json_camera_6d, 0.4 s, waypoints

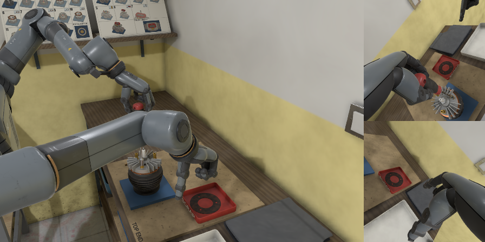R 34 152 736, 1 90 44, 68 -32 66, 71, tips 17 -13 122, 29 105 124, 6 43 74, -13 40 66. L -140 -27 959, 0 90 43, -100 0 0, 25, tips 17 -26 123, 25 -69 125, 6 -66 124, -13 -40 59. Base. Camera 738, -2 -90 -43
{"right": {"position": [0.034, 0.152, 0.736], "rotation": [-0.731, -0.290, 0.617, 0.682, -0.325, 0.655], "gripper": 0.071, "thumb": [0.017, -0.013, 0.122], "index": [0.029, 0.105, 0.124], "middle": [0.006, 0.043, 0.074], "ring": [-0.013, 0.040, 0.066]}, "left": {"position": [-0.140, -0.027, 0.959], "rotation": [0.006, 0.434, -0.901, -1.000, 0.004, -0.005], "gripper": 0.025, "thumb": [0.017, -0.026, 0.123], "index": [0.025, -0.069, 0.125], "middle": [0.006, -0.066, 0.124], "ring": [-0.013, -0.040, 0.059]}, "base": [0.000, 0.000, 0.000]}

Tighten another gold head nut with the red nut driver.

{"right": {"position": [0.035, 0.152, 0.736], "rotation": [-0.731, -0.291, 0.617, 0.682, -0.331, 0.652], "gripper": 0.070, "thumb": [0.017, -0.013, 0.122], "index": [0.029, 0.105, 0.124], "middle": [0.006, 0.043, 0.075], "ring": [-0.013, 0.040, 0.066]}, "left": {"position": [-0.139, -0.028, 0.959], "rotation": [-0.699, 0.310, -0.645, -0.715, -0.299, 0.632], "gripper": 0.011, "thumb": [0.018, -0.041, 0.119], "index": [0.024, -0.060, 0.123], "middle": [0.006, -0.060, 0.122], "ring": [-0.013, -0.041, 0.057]}, "base": [0.000, 0.000, 0.000]}
